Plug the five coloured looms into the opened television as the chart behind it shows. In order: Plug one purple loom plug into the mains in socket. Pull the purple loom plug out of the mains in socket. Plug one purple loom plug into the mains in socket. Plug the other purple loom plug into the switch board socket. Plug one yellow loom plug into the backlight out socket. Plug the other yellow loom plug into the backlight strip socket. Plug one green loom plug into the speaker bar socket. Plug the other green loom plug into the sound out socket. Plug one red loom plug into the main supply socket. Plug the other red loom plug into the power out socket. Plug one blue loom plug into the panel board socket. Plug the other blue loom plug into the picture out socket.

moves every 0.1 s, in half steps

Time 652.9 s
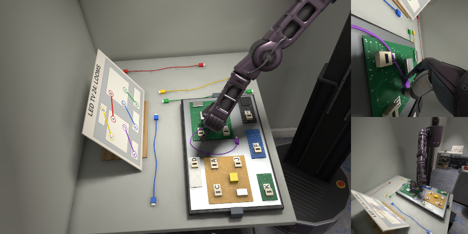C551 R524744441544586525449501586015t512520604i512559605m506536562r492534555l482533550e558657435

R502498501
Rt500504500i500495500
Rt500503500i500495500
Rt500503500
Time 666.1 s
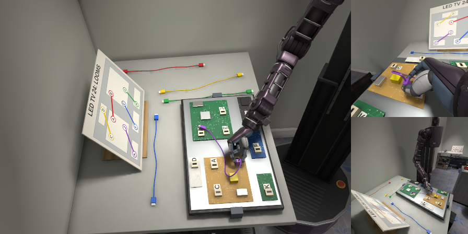C551 R540739392503565424400500497006t513526604i513552605m506537552r492536546l482536542e597683476

R502504501529502500500t500510497i501491497
R502502501537502501500t500511497i502489497
R502500499541502502500t499509497i502491497
R501500496542502500500t498508498i501493498
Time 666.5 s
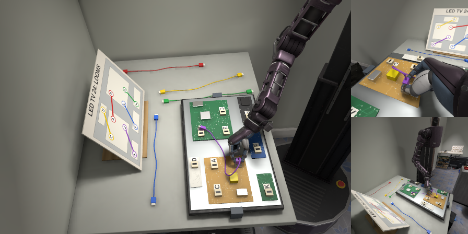C551 R540739393501581442400500498006t514526604i513552605m506537552r492536546l482535543e592682476

R501500496540502500500i501492498r500500501
R502498494537500501500t499510497i501491497
R502498494535500500500t500508498i501492498
R502500494527502500500t501507498i501493498m500500501
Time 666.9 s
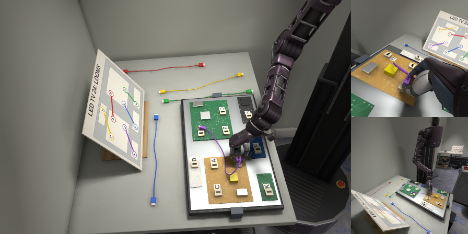C551 R540739393500594465400500499006t512526604i513552605m506537552r492536547l482535543e588681470

R501500496516502501500
Re490496493
hold
hold
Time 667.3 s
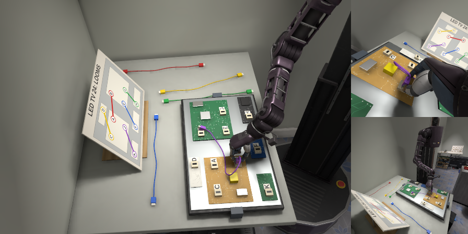C551 R540739393499596472400499500006t512526604i513552605m506537553r492536547l482535543e587681467

hold
hold
hold
hold
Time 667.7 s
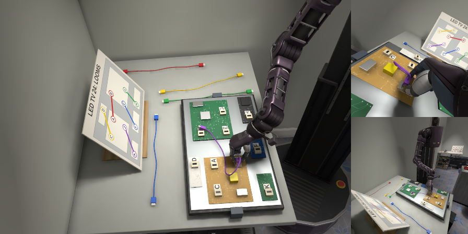C551 R540739393499596472400499500006t512526604i513552605m506537553r492536547l482535543e587681467

hold
R502502501t501509498i501491497
R502504499t501510497i501490497
R502506499t501511497
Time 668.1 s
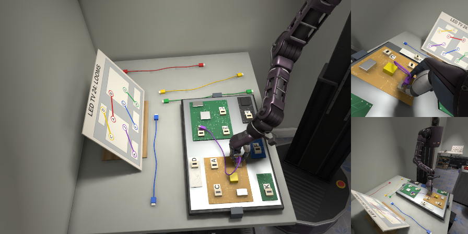C551 R540740393499596472400499500006t513526604i513552605m506537553r492536547l482535543e587681467

R501506498
R501508498t501513496i502488496
Rt501510497i501490497m500500499
R502504499t501513496i502487496
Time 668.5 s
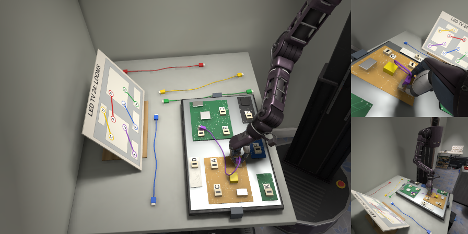C551 R540741393499596472400499500006t513526604i513552605m506537553r492536547l482535543e587681467

Rt502515495i503485494
Rt502517494i503483493r500501499
Rt502519493i503481492
Rt502522491i503479491
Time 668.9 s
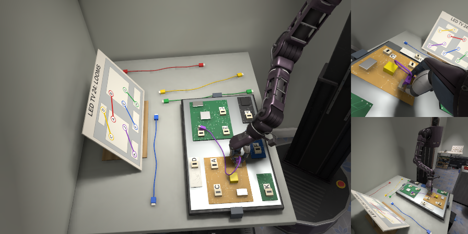C551 R540741393499596472400499500005t513526604i513551605m506537552r492536547l482535543e587681467

Rt502523491
hold
Rt504522491i501478490
hold
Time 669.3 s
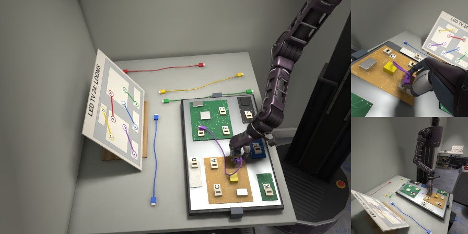C551 R540741393499596472400499500004t511528604i517551605m506537552r492537547l482535543e587681467

hold
Rt506522491
hold
R502500501t504519493i504482493
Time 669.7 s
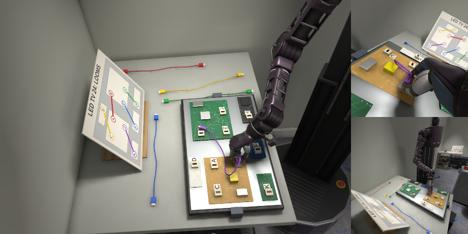C551 R540741393499596472400499500005t514527604i513551605m506537552r492537547l482535543e587681467

R502494499t502517494i503484494
R501482498502500499500t500515495i502485495
R501470498504500499500t500509497i498490496l500501499
R501460502510500503500t500505499i499494498
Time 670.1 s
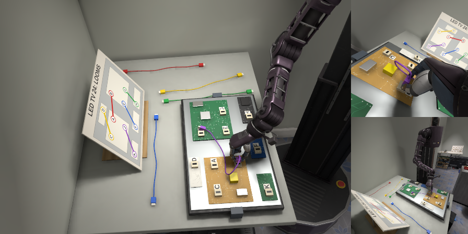C551 R540738393500596473400500500006t514527604i513552605m506537552r492537547l481535543e587681468

R501456504518498503500i501495499m499500502r500499501l501500501
R498458506526500504500r500499502
R494462507534504506500m500500502l501499502e497502468
R485468508538506507500m500500502e534512441
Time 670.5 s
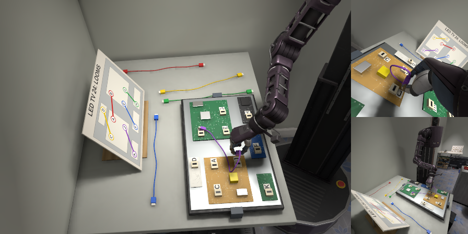C551 R539729395497599490400497500007t514526604i513553606m505537554r492536548l482535544e585681465

R476478510538508505500t500506498i501493498e570518415
R473494515541510504500t500508498i501491497e566510407
R471510519543506504500t500509498i501490497m500500499l500500499e531498424
R468522524541502504500t500510497i501490497m500500498r499500499e505490443
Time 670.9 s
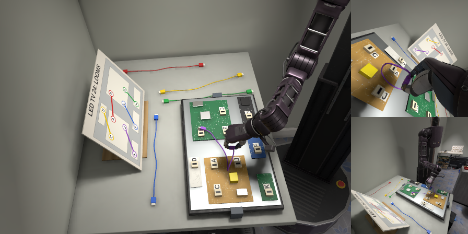C551 R533727399494598518400493504006t513526604i513552605m505537555r492536549l482534544e596683448

R469532528539496503500t501512496i502489496e494490458
R478538531537490501500l500501499e487490475
R488542534537486496500i502488496m500501499r500501499e480492490
R495544532533486493500t500510497i501490497
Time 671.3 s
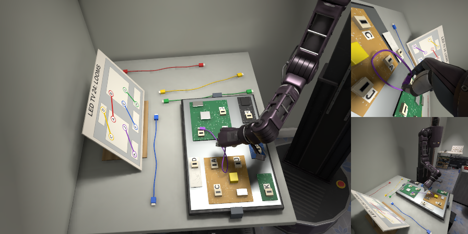C551 R528735406492590544400493496006t513526604i513552605m505537553r491536548l482535543e593680442

R500544527526486491500t500506499i501494499
R502542520517490493500t500504499i501495499m500499501r500499501l500499501
R505538512508494494500m500499502r500499502
R503530503m500499503l501499502
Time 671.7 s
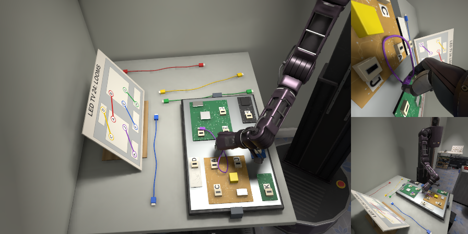C551 R527743411493583555401499488007t513526604i513553606m505537554r491536548l482535544e590679441

R504524501
R502516501500500500500
R502510501
hold
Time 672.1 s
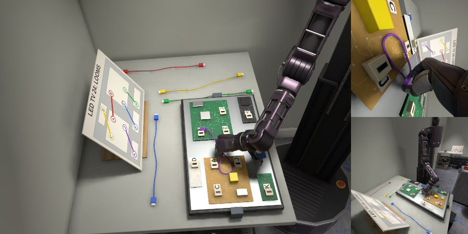C551 R528747411493583555401500488007t513525604i513552605m505537556r491536549l482534545e589678439

hold
Rt500507498i501493498
Rt500509498i501492498m500500499
Rt500510497i501491497r500500499l500500499
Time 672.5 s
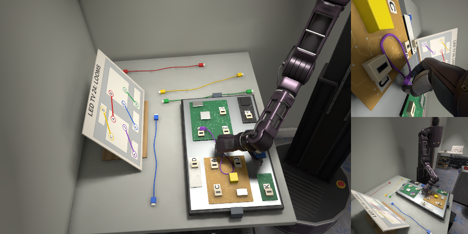C551 R527747411493583555401500488006t513525604i513552605m505537556r491536549l482534545e589678439

Rt501511497i502489497m500501498r500500498
Rt501512497i502488496l500500498
Rm500501498l500501499
Ri502488496r500501499l500501499
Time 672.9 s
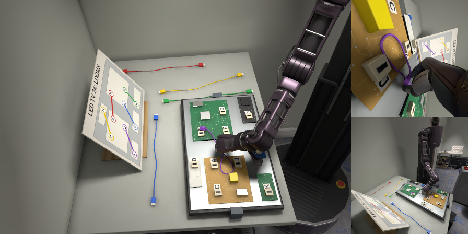C551 R527747411493583555401500488006t512526604i513552605m506538554r492535548l482534543e589678439

hold
Rt501507498i501493498m500500502r500500501l500500501
Rt501498499i500502499m500499503r500497503l501497503
Rt501492500i500509500m500499508r500499505l501498506
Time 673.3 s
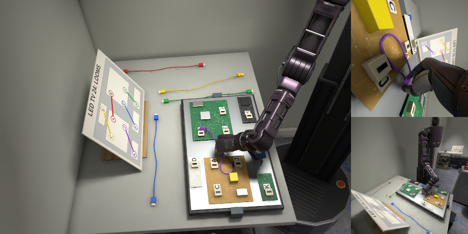C551 R527747411493583555401500488007t512525604i513552605m506538554r492535548l482534544e589678439

Rt501491500i500510500m500499505r500499504
Ri499510500r500500503
Ri499508500m500500502
Rt499499500i499506500m500500503r500500502l500500501
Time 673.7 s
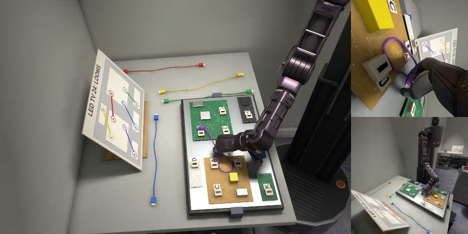C551 R528747411493583555401500488020t513517604i512562605m506537560r492534553l482533549e589678439

Rl500500501
Rr500500502
Ri500500501
R501498498
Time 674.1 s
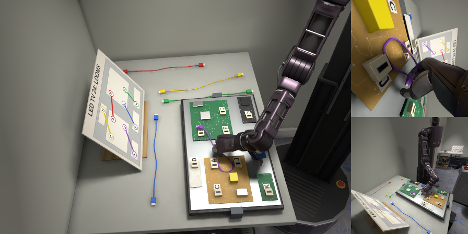C551 R528747411493583555401500488022t512517604i512565605m506537562r492534555l482533550e589678439

R501496496i501499501
R502492492i501498500
R504490487
R505488485i500498499
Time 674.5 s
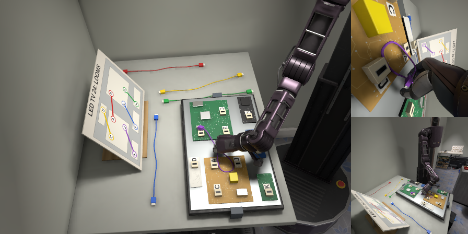C551 R528746410493583555401500488021t512517604i513563606m506537562r492534555l482533550e589678439

R505490485
R503492489i500499500
R502494492
hold
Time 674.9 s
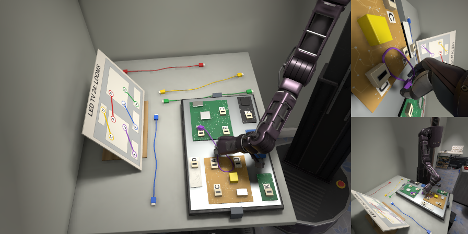C551 R528744407493583555401500488020t512517604i513562605m506537562r492534555l482533550e589678437

hold
hold
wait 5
R504498501
hold
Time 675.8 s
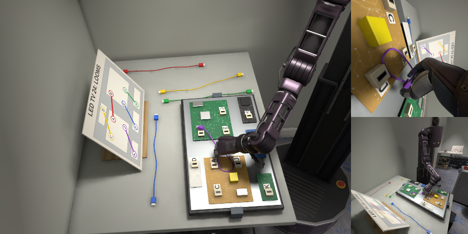C551 R528744407493583555401500488020t512517604i513562605m506537562r492534555l482533550e589678437

hold
hold
R500496500t501502500i500498500
R496492499t501507499i501493499m500500499r500500499l500500499
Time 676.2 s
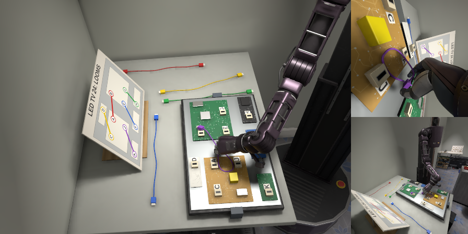C551 R528744407493583555401500488019t512517604i513561605m506537562r492534555l482533550e589678437

R494486500499502498500t501502500i500498500m499500500r500500501l501500500
R491484502496506493500t500506499i500494499m500500499r500500499
R491486502490512484500t499500500i499500500m500500501r500500501l500500501
R489490501487516479500t500505499i500495499m500500499r500500499l500500499
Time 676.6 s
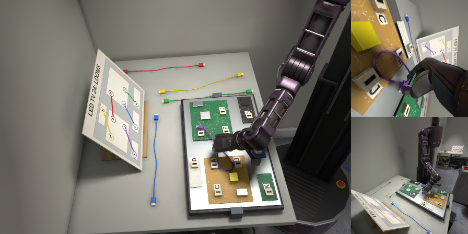C551 R526741407503586551400507494012t513522604i513556605m505537562r492534555l482533550e588678437

R489494501484520476500t500500501i500499500m500500501r500500501l499500500
R491498503483524474500t501505499i501495499m500500499r500500499l500500499
R493496504481524471500t500498501i500503501m500500501r500500501l500500501
R493498502481524471500
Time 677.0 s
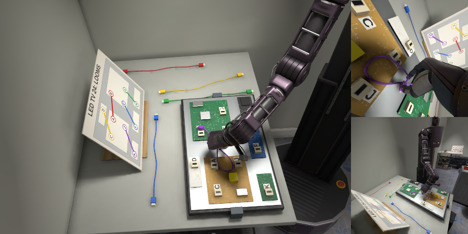C551 R525741408527589538404526507009t513524604i513555605m505537562r492534555l482533550e583675435

R493498502485522474500i499504501
R493498502485518479500
R495498503490514484500t500499500
R499498502495508490500
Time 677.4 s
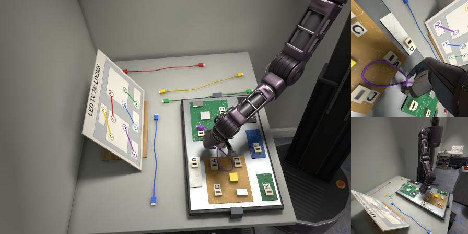C551 R524741408543586526410540516013t513522604i513557605m505537562r492534556l482533550e577671433

R502498501497504495500
hold
hold
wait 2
R502498501496502501500
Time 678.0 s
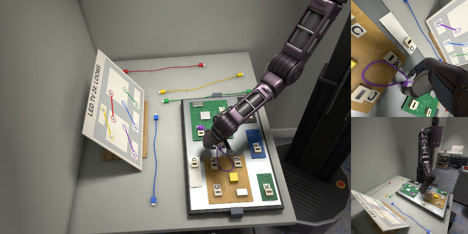C551 R524741408545586525411542517013t513521604i513557605m505537562r492534556l482533550e576671433

R501500502490504497500
R501502504483506493500
R500502506478508491500
R500502508473510492500
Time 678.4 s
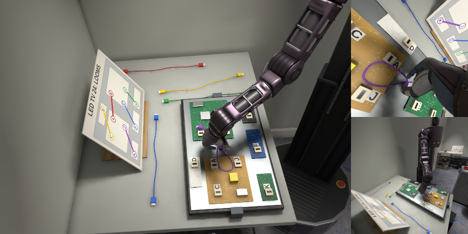C551 R524741408549586514413547515013t513521604i513557605m505537562r492534556l482533550e576672436

R500502508473510492500
R500500506479508494500
R503500505487506494500
R503500503492502498500
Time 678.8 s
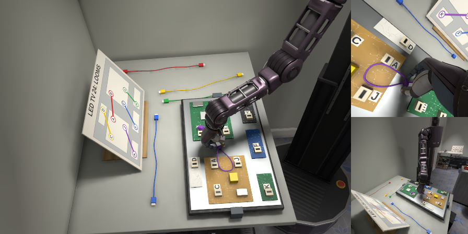C551 R523742409554584498417554513013t513521604i513557605m505537562r492534556l482533550e577673439

hold
R502498499500500500500
hold
hold
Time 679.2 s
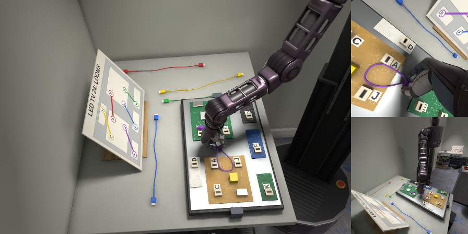C551 R524742409554584497417554512013t513521604i513557605m505537562r492534556l482533550e577674440

hold
R502500501t500505500i500495500
R504502501
Rt500505500i500494500
Rt500504500i501494500
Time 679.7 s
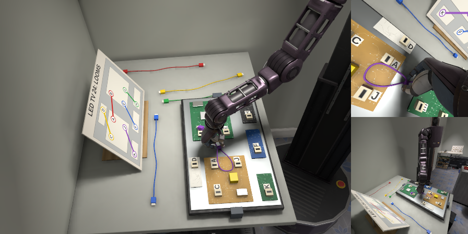C551 R524742409554584497417554513007t513526604i513553606m505537562r492534556l482533550e577674440

Rt500504500i501494500
Rt500504500i501494500
Rt500504500i501494500
Rt500504500i501494499
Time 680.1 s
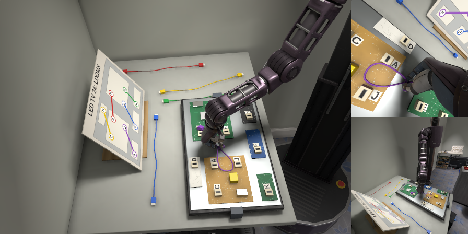C551 R524742409554584497417554513000t513530605i514546606m505537562r492534556l482533550e577674440

Rt500505500i501494499
Rt500506500i501494498
Rt500501499
Rt500505499i500495499
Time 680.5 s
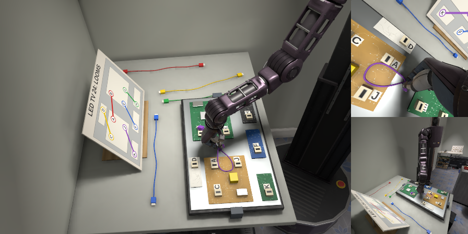C551 R524742409554584497417554513000t513532605i514545606m505537562r492534556l482533550e577674440

Rt500509497i501490497m500500498r500500498l500500498
Rt500511497i501490497m500500497l501500498
Rr500500497
Rm500500497l501500498
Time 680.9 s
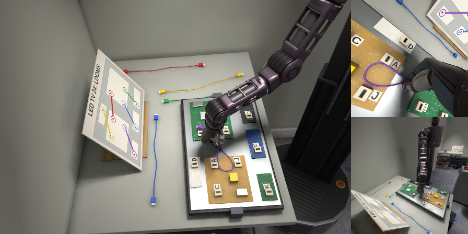C551 R524742409554584497417554513000t513531605i514543605m505537560r492534554l482533548e577674440

Rm500500497r500500498
Rr500500498l500500498
Rm500500497r500500498l500500498
Rr500500498
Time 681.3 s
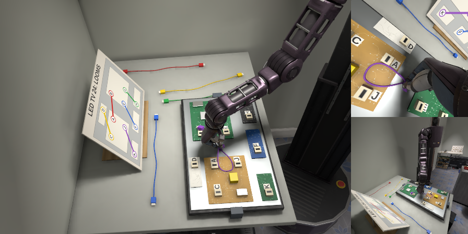C551 R524742409554584497417554513000t513531605i514543605m505537557r492534551l482533546e577674440

Rm500500498r500500498l500501498
R502498499t501513496i502489496m500501498r500501498
R502494499
R502484499499500504500m500501498r500501498l500501499
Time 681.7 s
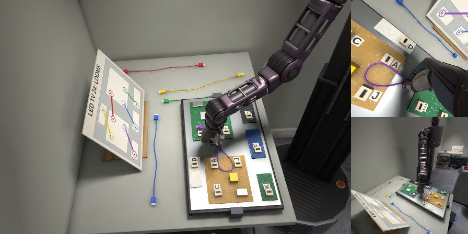C551 R524741409554584497417554512000t513531605i514543605m505538554r492535549l482534544e577674440

R502476499498498508500l500501499e528512492
R504468501495498515500e545516489
R506460502496500522500r499501499e555522498
R508458502494500525500l500500499e553522510
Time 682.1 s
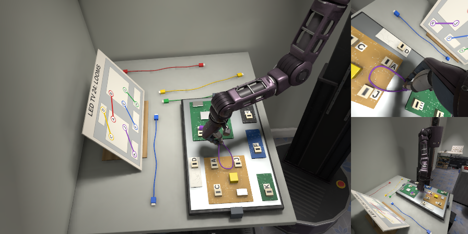C551 R524735409543590494411544510000t513531605i514543605m505538553r492535548l482535543e585677439

R508464502494498525500
R506472502494498521500
R504482501495500515500
R502490499498500508500
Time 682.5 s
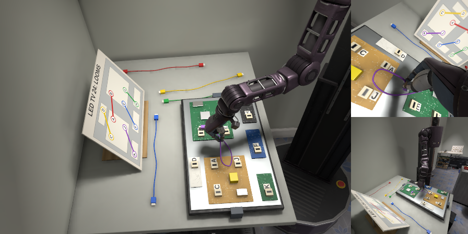C551 R524730409531595491406532508000t513531605i514543605m505538553r491536547l482535543e593680441

hold
hold
hold
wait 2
R502494501
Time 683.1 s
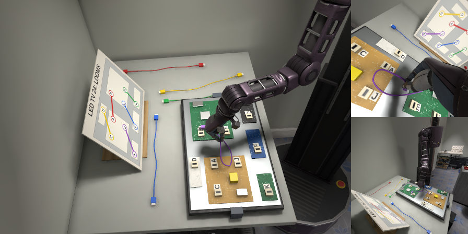C551 R524730409531595491405532508000t513531605i514543605m505538553r491536547l482535543e594680441

R502486501499500502500
R502476501498500506500
R504466501497500510500
R505454504495502517500e518510524
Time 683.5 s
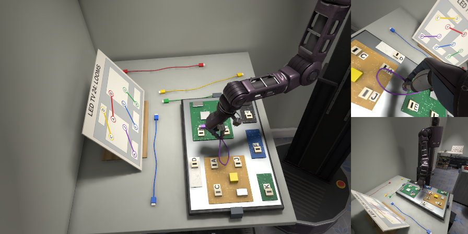C551 R524725409527596490404528508000t513531605i514543605m505538553r491536547l482535543e595681442

R505444506492502525500e520514544
R506438508488502534500e529516555
R507434511482500538500e541514552
R507432512478498544500e541512565
